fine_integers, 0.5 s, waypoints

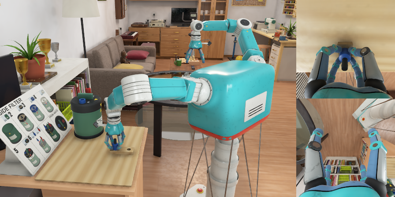R 427 -208 320, 0 0 -100, 0 100 0, 126, tips 0 -73 123, 72 0 123, 0 72 123, -72 0 123. L 269 527 44, 0 0 -100, 100 -2 0, 26, tips 0 18 123, 22 0 123, 0 -21 123, -22 0 123. Base. Camera -588 1041 685, 71 -59 -38, -64 -77 0
42705,-20806,31979,1,-31400,-9,12610,0,-7258,12321,7239,0,12327,0,7241,12327,-7239,0,12327,26876,52653,4443,-22448,-21942,-60,2642,0,1850,12326,2169,0,12293,0,-2132,12307,-2167,0,12268,0,0,0

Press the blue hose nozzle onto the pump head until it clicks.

42698,-20806,31979,1,-31406,-9,12610,0,-7253,12323,7235,0,12329,0,7235,12329,-7235,0,12329,26875,52655,4441,-22491,-22005,-36,341,0,323,11623,105,0,11362,0,-141,11345,-178,0,11409,-51,-6,10
